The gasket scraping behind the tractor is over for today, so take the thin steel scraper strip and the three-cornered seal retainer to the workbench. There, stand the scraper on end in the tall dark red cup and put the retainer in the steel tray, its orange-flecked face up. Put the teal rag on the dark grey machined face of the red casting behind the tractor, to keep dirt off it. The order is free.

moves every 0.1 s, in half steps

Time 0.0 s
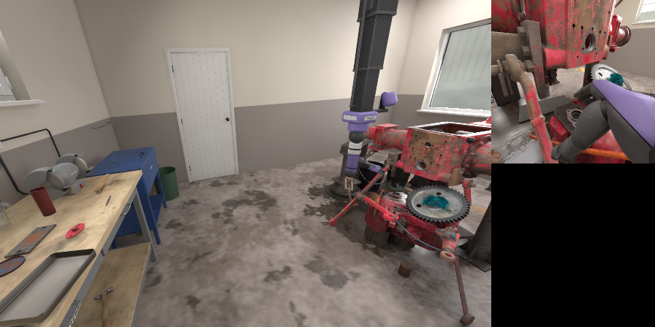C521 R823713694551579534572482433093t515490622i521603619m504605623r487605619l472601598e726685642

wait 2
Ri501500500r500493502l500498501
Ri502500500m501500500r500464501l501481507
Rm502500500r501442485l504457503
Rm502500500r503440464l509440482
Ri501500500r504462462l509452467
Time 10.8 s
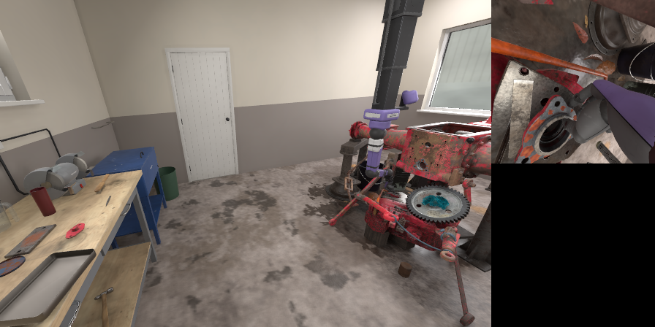C521 R861763674547570446500562579007t519535621i530558622m500557620r492528565l483531557e773689640

R490454498
R482444500t498537477i493479492m504482490
R467440504500496497500i499476491l501500501
R451442510503490495500t496535478i502475491m503482490
R429436513504484492500t494536477i503478491m499484491
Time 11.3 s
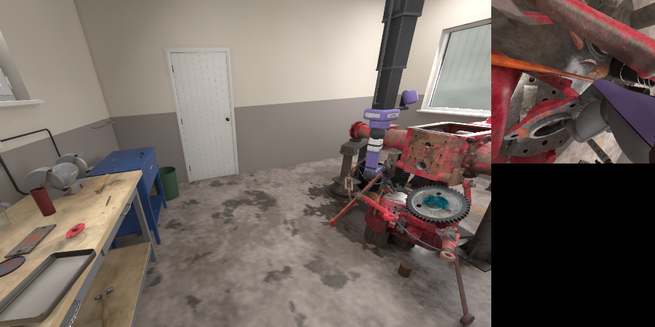C521 R852749676551570450497559580007t521536620i521557622m507559621r492529564l483531556e765689635

R418432512507480489500t492536477i500480492m498484492
R414428510508476488500
R416426503509476489500t492534478m503484491
R425422511512474490500
R435420529512472490500
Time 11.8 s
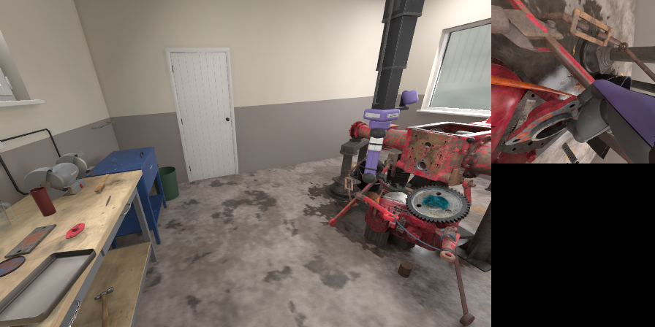C521 R830729679568568471485551584006t520537620i521559622m502557621r492529564l483531556e750687615

R450430556511472491500
R468450583509474492500
R480470601507476496500
R487482608506478498500
R487488608504482499500
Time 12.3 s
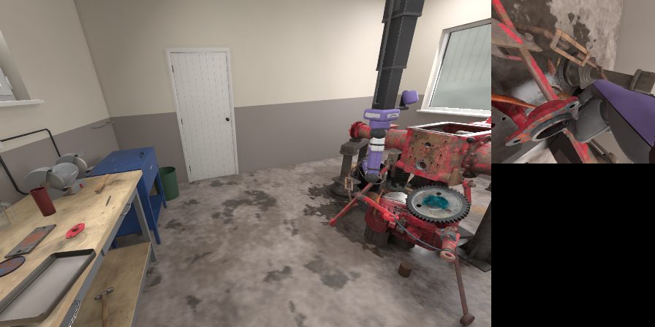C521 R822718703575565493468545583006t519537620i521559622m502557621r492529564l483531556e758688617

R481488608504484499500
R474484606504482499500
R467482604504482499500
R462478600503484500500
R458474599503484500500
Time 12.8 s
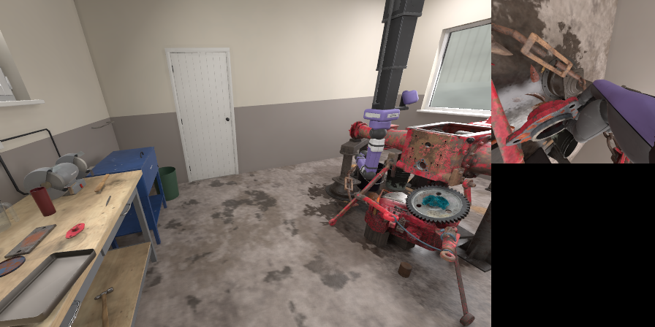C521 R813714731576565508456542579006t519537620i521559622m502557621r492529564l483531556e764689636

R451472597504484499500
R447472589503484500500
R442468586503484500500
R440464587503484500500
R435464584504484502500
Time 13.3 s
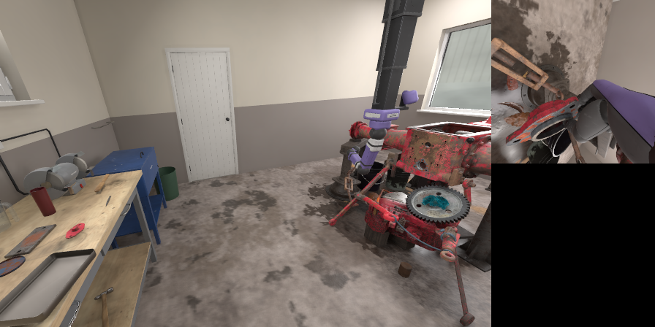C521 R797705756574564521445539574006t519537620i521559622m502557621r492529564l483531556e763687655

R431464577504484502500
R427462572503486500500
R423458570503486500500
R421456567504484502500
R420456560504484502500
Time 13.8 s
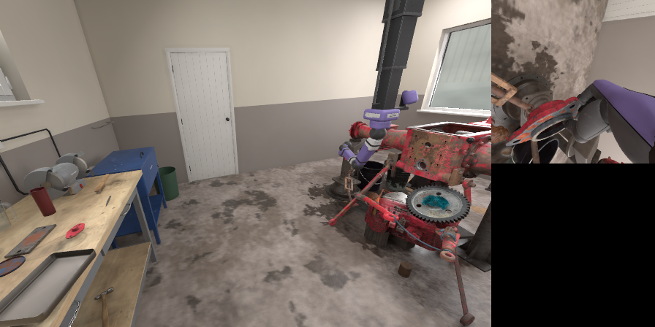C521 R776695774569563534435535567006t519537620i521559622m502557621r492529564l483531556e756681671

R418456554503486500500
R415452554503486500500
R411450549503486503500
R411450544503486503500
R409450538501486502500
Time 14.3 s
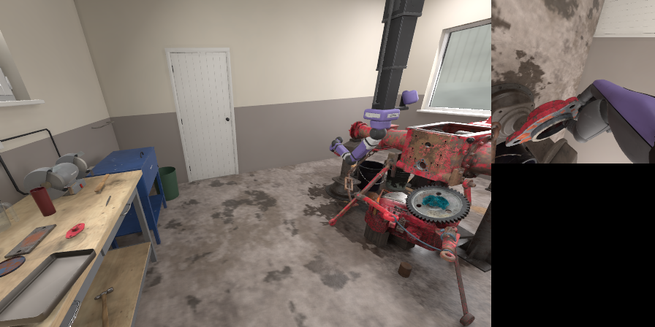C521 R752682787563563545426532559006t519537620i521559622m502557621r492529564l483531556e746673683

R406446535501486502500
R405444531503486503500
R407446526503486503500
R410448521501486502500
R416450516501488502500
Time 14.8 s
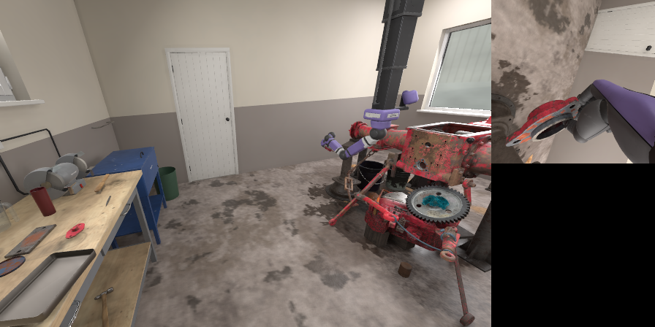C521 R726668793555563554418529550006t519537620i521559622m502557621r492529564l483531556e734663692

R431458511501490502500
R453470506500492500500
R474482504500496500500
R490490503
hold
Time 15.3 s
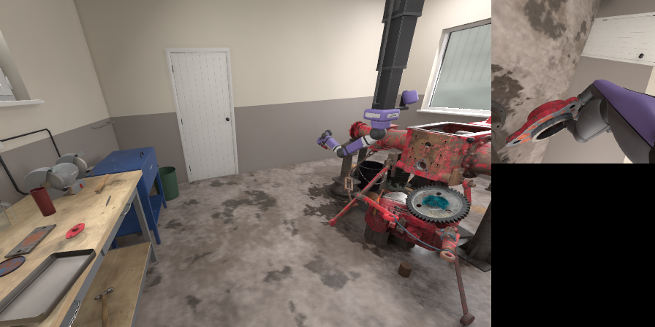C521 R717663794552563557416527547006t519537620i521559622m502557621r492529564l483531556e728657694

hold
R498498501
hold
R497498503
hold
R498498504
hold
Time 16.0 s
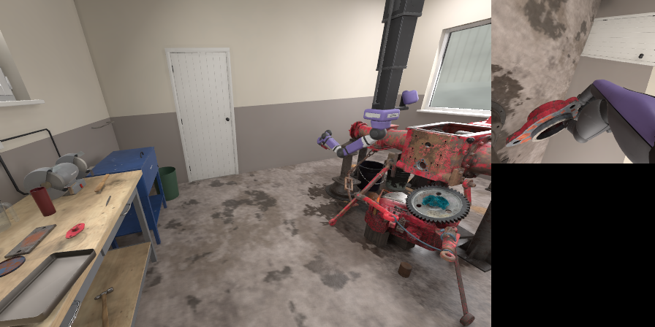C521 R717663794552563557416527547006t519537620i521559622m502557621r492529564l483531556e728658694

hold
hold
R498492501
R498482501e498482501
R498470501499500498500e500468500
R498458501e498456501
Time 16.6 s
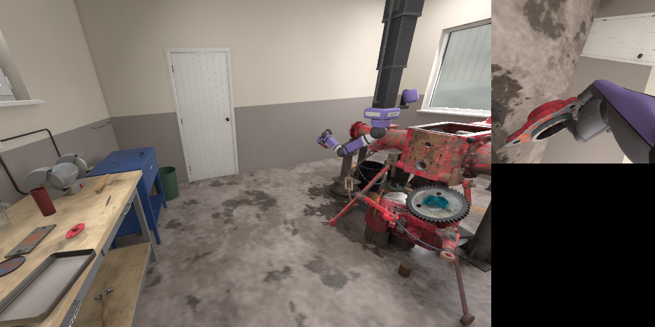C521 R717660794552563557416527547006t519537620i521559622m502557621r492529564l483531556e728654694

R498452501e497450505
R498442501e494444508
R500442503e494442508
R498444504e495446507
R498452501e498450504
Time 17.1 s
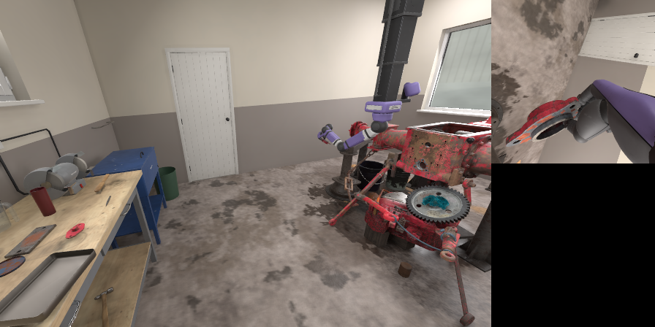C521 R717647794553563557416528547006t519537620i521559622m502557621r492529564l483531556e728641695

R498454501e498452501
R498452501e497450503
R498450501e498450504
R498452501e498452501
R498452501e498452504
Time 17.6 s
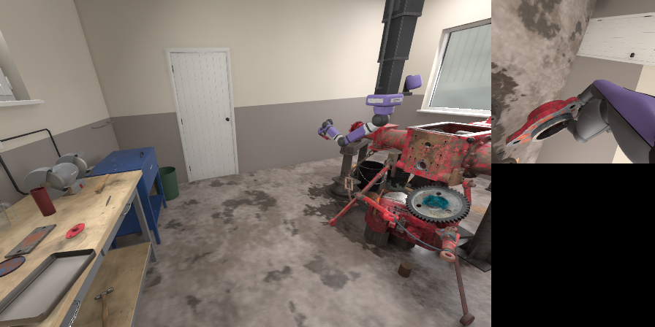C521 R717634794553563557416527547006t519537620i521559622m502557621r492529564l483531556e728628694

R500454503e498454504
R500454503e498454504
R498456501e498454501
R498452501e497452503
R498452501e497452503
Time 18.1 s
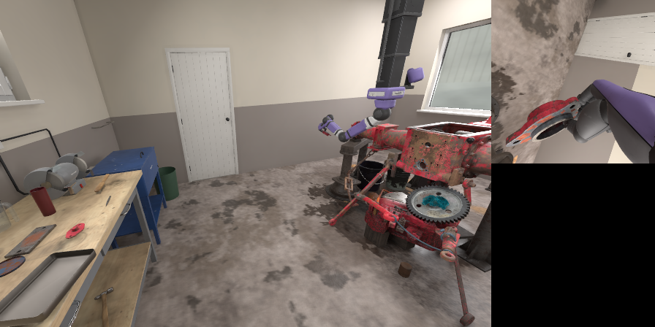C521 R717622794553563557416528547006t519537620i521559622m502557621r492529564l483531556e728616694

R498458501e500456500
R498468501e503466495
R498480501e503480497
hold
R500496503
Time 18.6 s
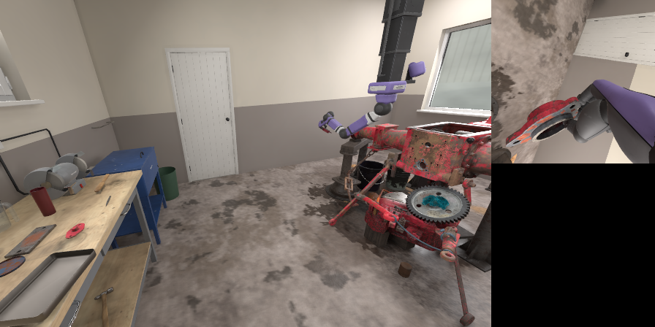C521 R717615794553563557416528547006t519537620i521559622m502557621r492529564l483531556e728610693

hold
hold
hold
B499500500
B497500503
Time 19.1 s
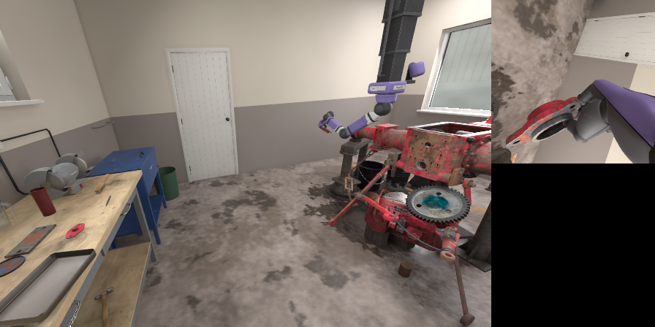C521 R717615794553563557416528547006t519537620i521559622m502557621r492529564l483531556e728609694

B493500507
B489500512
B484500517
B480500522
B475501526
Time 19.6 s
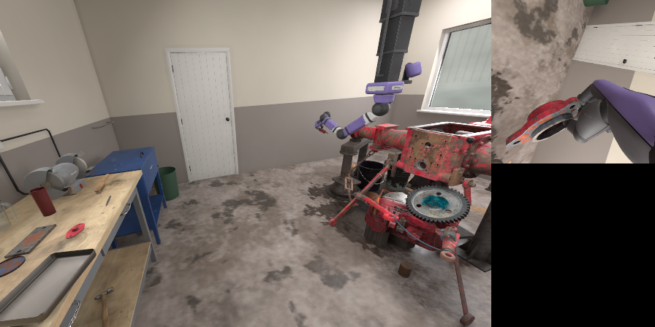C521 R702615790550563560414528542006t519537620i521559622m502557621r492529564l483531556e719609690

B471502530
B466503534
B461504539
B457505543
B453507546
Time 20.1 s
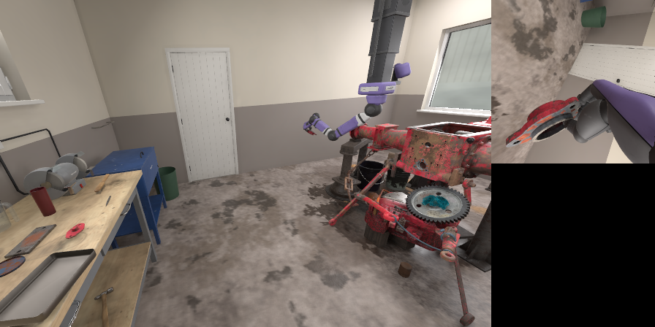C521 R663615776541563566409528530006t519537620i521559622m502557621r492529564l483531556e692609679

B449510549
B446513552
B443515555
B440518558
B437523560
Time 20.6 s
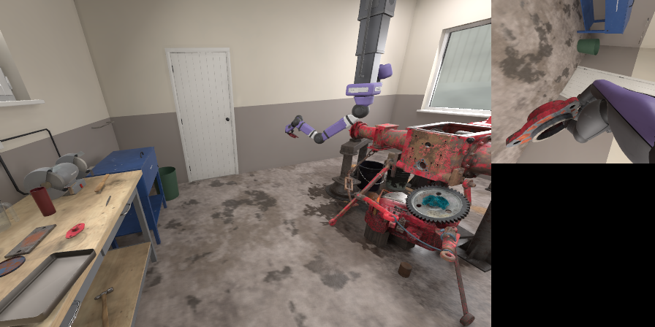C521 R605615749527563573405528512006t519537620i521559622m502557621r492529564l483531556e653609661

B436527561
B435530562
B435533564
B436537565
B438541565
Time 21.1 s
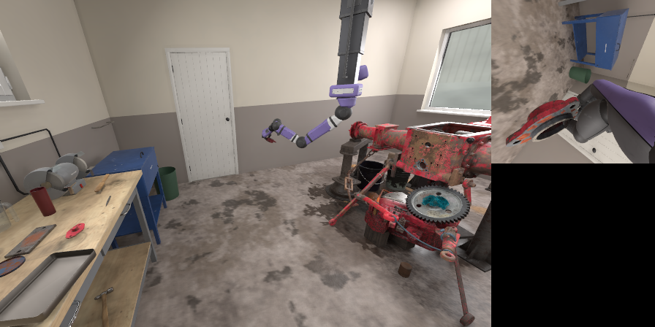C521 R540615711509563577405528489006t519537620i521559622m502557621r492529564l483531556e607609636

B440544565
B442546564
B445549564
B449550563
B453550561
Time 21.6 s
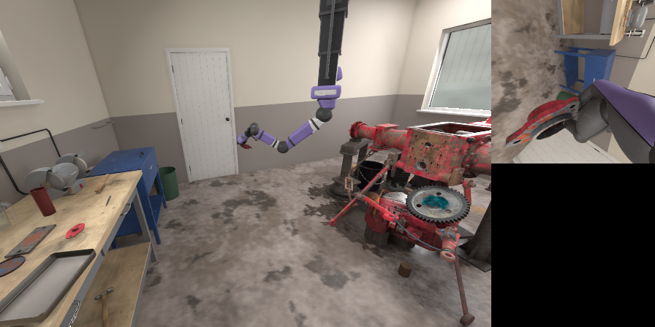C521 R480615665491563577410528467006t519537620i521559622m502557621r492529564l483531556e564609609

B458550559
B462550557
B466549555
B470547552
B474544549
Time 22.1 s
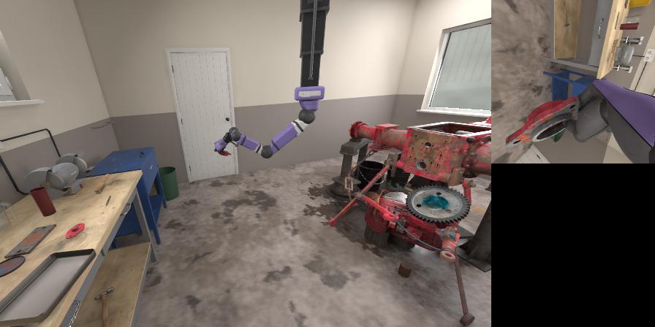C521 R437615622475563574419528448006t519537620i521559622m502557621r492529564l483531556e531609585

B478541546
B481538542
B484535538
B488532534
B490527530
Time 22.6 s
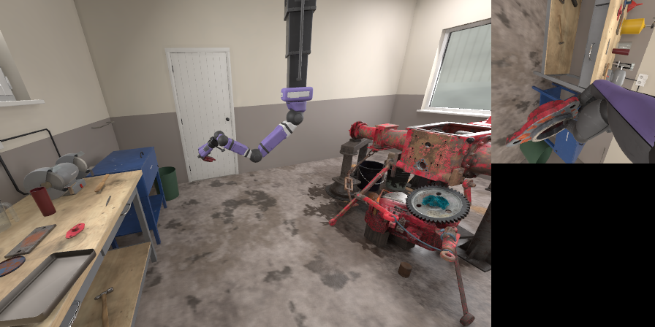C521 R412615591464563569428528436006t519537620i521559622m502557621r492529564l483531556e510609568

B491523526
B494519521
B496515516
B497510511
B498506507
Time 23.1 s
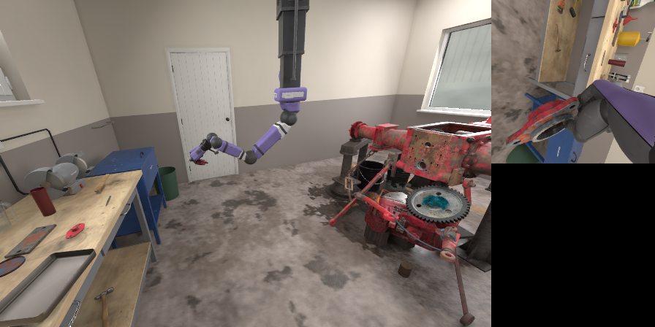C521 R402615576459563566433528431006t519537620i521559622m502557621r492529564l483531556e502609560

hold
B500503503
B499506507
B497511513
B495516518
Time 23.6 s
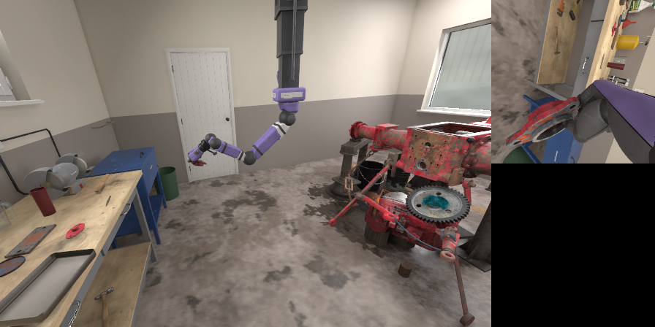C521 R399615571457563565435528430006t519537620i521559622m502557621r492529564l483531556e499609558

B495521522
B495525527
B494530531
B493534535
B494539539
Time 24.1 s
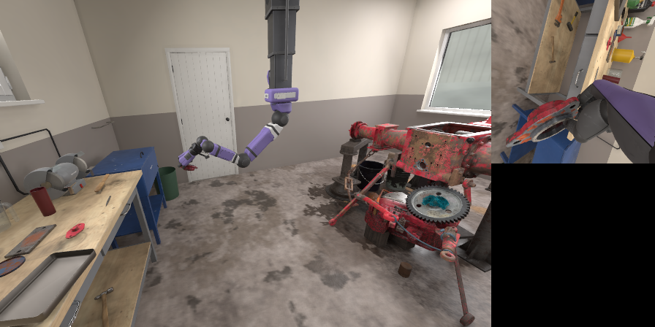C521 R387615549450563560442528423006t519537620i521559622m502557621r492529564l483531556e488609547

B495543543
B495548547
B496552550
B498556553
B500560555
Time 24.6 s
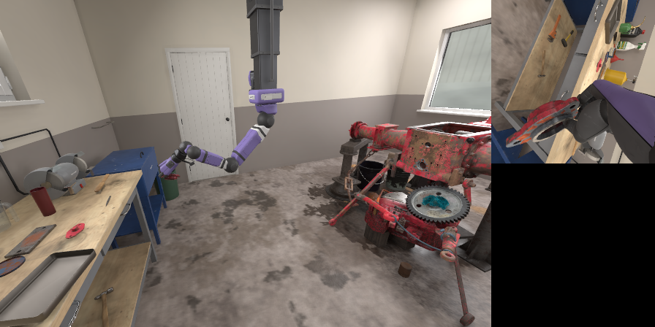C521 R368615513440563550457528414006t519537620i521559622m502557621r492529564l483531556e468609528

B503564558
B507567560
B510569562
B512571563
B516571564
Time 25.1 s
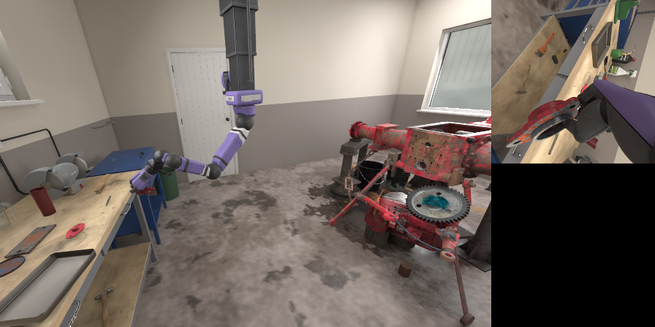C521 R349615468431563535477528407006t519537620i521559622m502557621r492529564l483531556e443609506

B521571565
B524571565
B527570565
B530568564
B533565564
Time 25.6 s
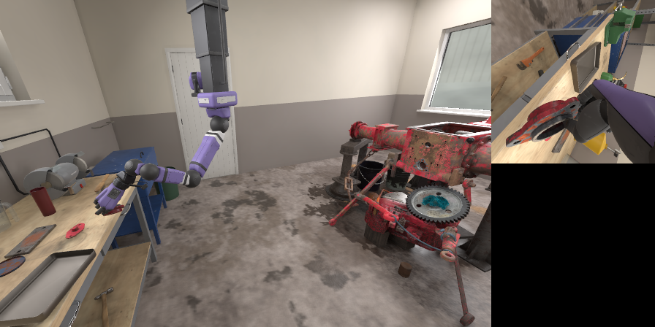C521 R336615425424563518501528404006t519537620i521559622m502557621r492529564l483531556e418609484

B536561563
B537557561
B537554559
B538550557
B539545554
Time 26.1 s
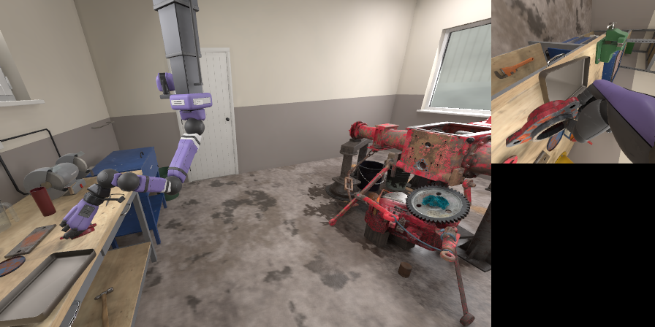C521 R331615391422563500522528407006t519537620i521559622m502557621r492529564l483531556e397609468

B538540551
B536536549
B534531546
B532527542
R500498500502500499500 B529523537
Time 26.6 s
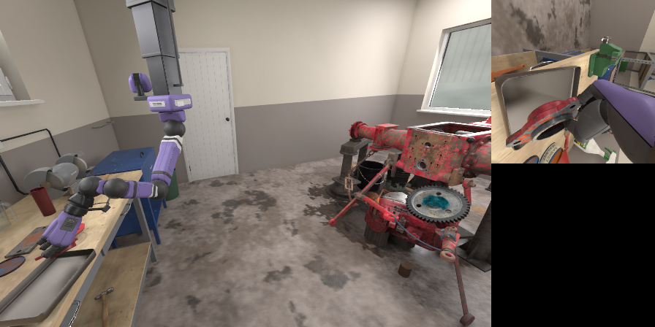C521 R332615371423563486539528412006t519537620i521559622m502557621r492529564l483531556e383609458

B526520533
B523516529
B520513525
B516510520
B512508516
